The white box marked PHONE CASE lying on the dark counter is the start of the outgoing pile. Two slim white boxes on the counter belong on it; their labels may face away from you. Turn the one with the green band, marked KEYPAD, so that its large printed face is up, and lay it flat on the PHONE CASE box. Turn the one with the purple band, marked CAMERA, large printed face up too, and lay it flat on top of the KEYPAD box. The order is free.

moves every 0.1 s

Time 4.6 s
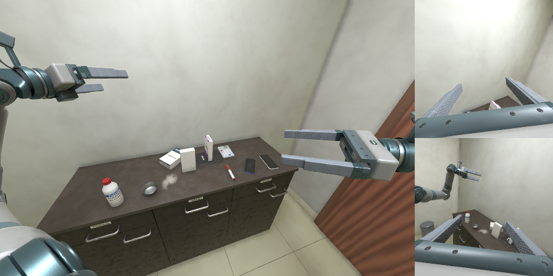C531 R551552329414519547548499588128e637608255 L417519381534512593590466472128e352582300

R501499498 L501499498
L505504501499499501500
L513514506497498502500
L522527512494496503500
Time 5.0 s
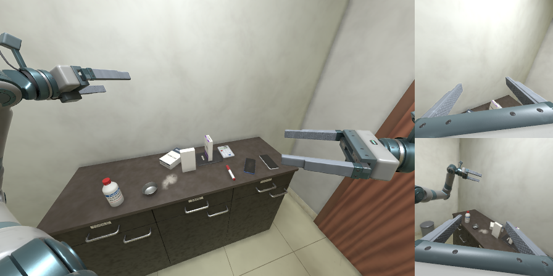C531 R551552329414519547548499588128e637607255 L419521382533514593590466473128e352581300

L530540517491495504500
L535550519490494504500
L537557519489494505500
L537560518488493505500
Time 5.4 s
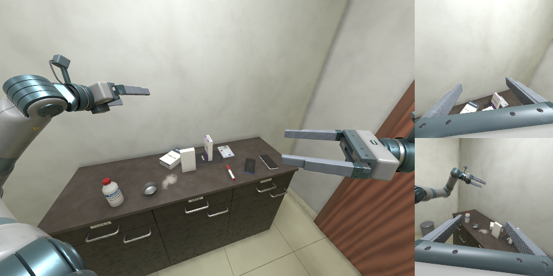C531 R551552329414519547548499588128e637607255 L430537389526525593593468483128e351575302

R500499498 L537562517488493506500
L536563517487493506500
L535564516488493506500
L534564516488493506500
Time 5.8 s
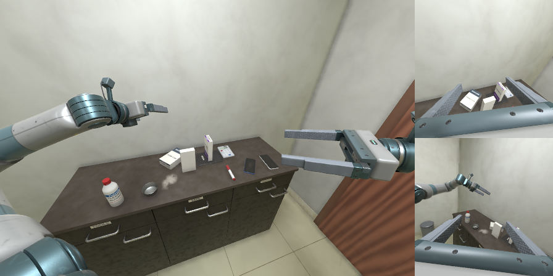C531 R551552329414519547548499588128e637607255 L441557395516539591596473495128e352559307

L533565515488494506500e528432536
L532565515487494505500e537436542
L532566515487493505500e547442549
L531565515487493505500
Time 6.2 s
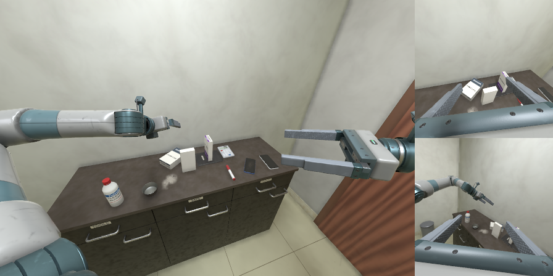C531 R551552329414519547548499588128e637607255 L451578400507551586597478505128e362538319

L531566514488493506500
L530566514488493506500
L530566515488493505500
L529566515487493505500e575481549
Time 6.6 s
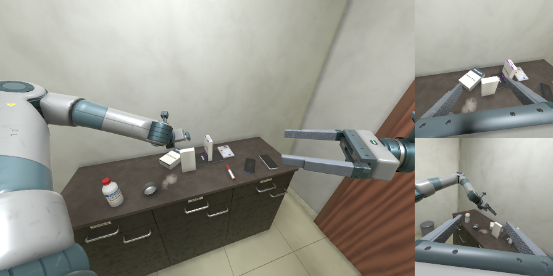C531 R551552329414519547548499588128e637607255 L460599405497562578598486515128e382526336

L527566516487494505500e575490545
L525565516488494505500e572499541
L522563517489494505500
L518558516489494504500
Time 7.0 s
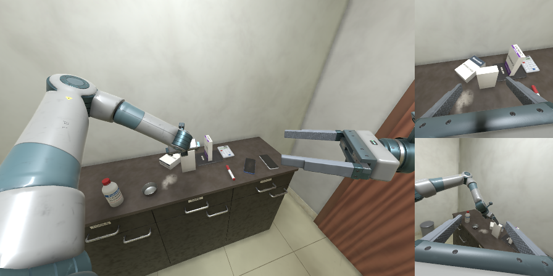C531 R551552328414519547548499588128e636607255 L468620411487571569597494524128e404525349

L514552516490495504500
L509542515493496503500
L504532513495498502500e529514513
L501521510e520508508
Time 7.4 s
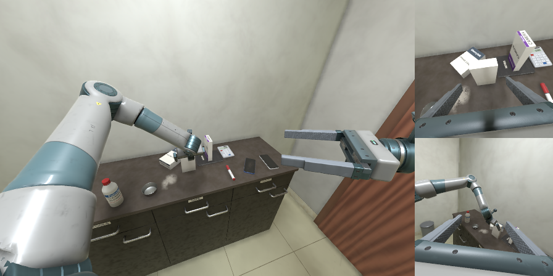C531 R551552328414519547548499588128e636607254 L471634416482576562596500528128e417530355

hold
L500504502500500500500
hold
hold
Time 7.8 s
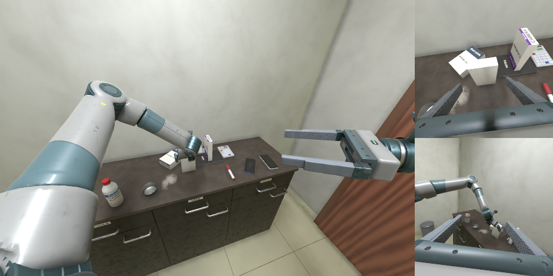C531 R551552328414519547548499588128e636607255 L471636417482577562596500529128e419531356

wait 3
L499498498
L499498497
hold
hold
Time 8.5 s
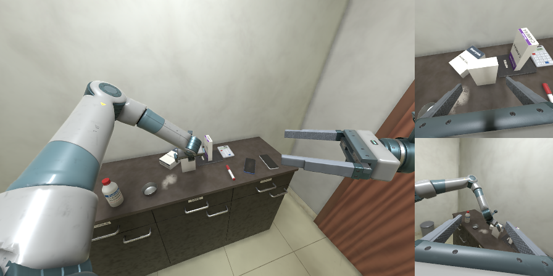C531 R551552328414519547548499588128e636607255 L471636417482577562596500529128e419530356

hold
L499497498
L495488494500499499500
L489478489499498497500
L480474486496494493500
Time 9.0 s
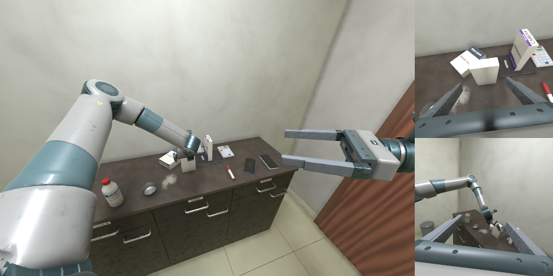C531 R551552328414519547548499588128e636607254 L470634416482577562596500529128e417529355

L472475484494490488500
L467482484491486484500e455486477
L466487485490485482500e456489476
L466491487490484482500
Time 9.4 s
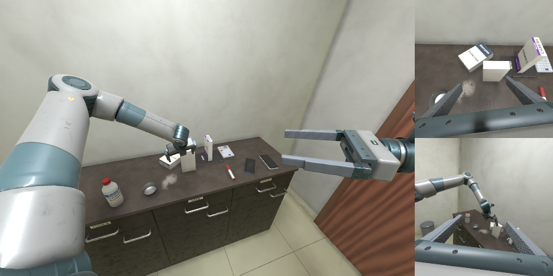C531 R551552328414519547548499588128e637607255 L460627411486584553590488541128e402525348

L467493488490484482500
L466494488490484482500
L466495488490484481500
L466496488490484481500
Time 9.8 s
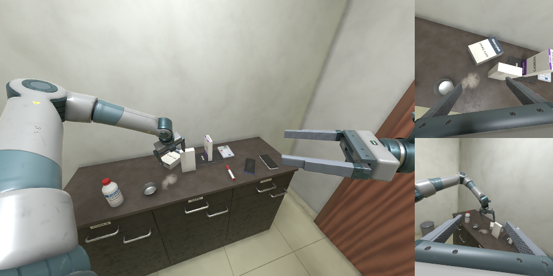C531 R551552328414519547548499588128e636607254 L449625408496591542578477558128e386527339

L466497488490484481500
L467497489490484482500
L469497489491485483500
L472498490492486484500
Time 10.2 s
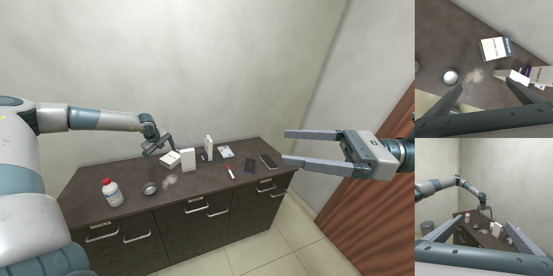C531 R551552328414519547548499588128e637607255 L439625405508595532561470573128e372535330

L476498490493488486500
L480498492494490489500
L485498493495493492500
L491499495497495495500
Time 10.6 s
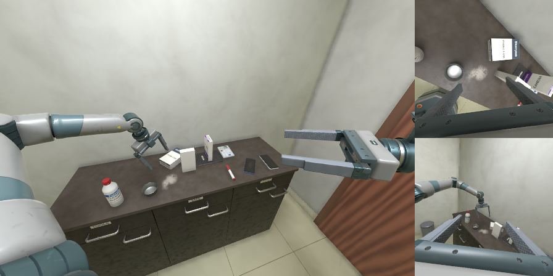C531 R551552329414519547548499588128e637607255 L432625403518595526548468582128e364542323

hold
hold
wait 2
L500498499
L499498499
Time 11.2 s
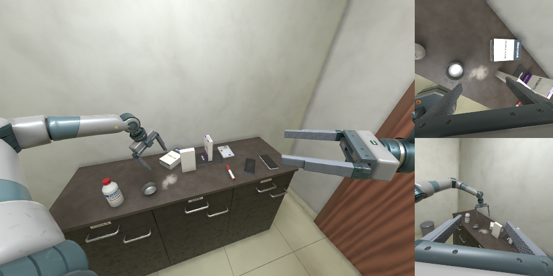C531 R551552329414519547548499588128e637607255 L430625402520595525545468584128e363544321

L497497500500499499500
L493496501500497499500
L489495502500496498500
L486495502500494498500
